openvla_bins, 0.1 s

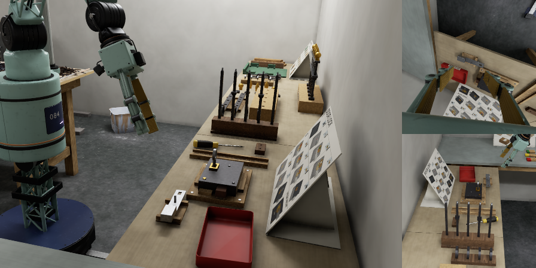R -157 -23 1079, 35 94 -1, 13 -4 99, 97. Base. Camera 1362, 4 -93 -35

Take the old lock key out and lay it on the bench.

138 131 139 127 132 112 85 128 128 128
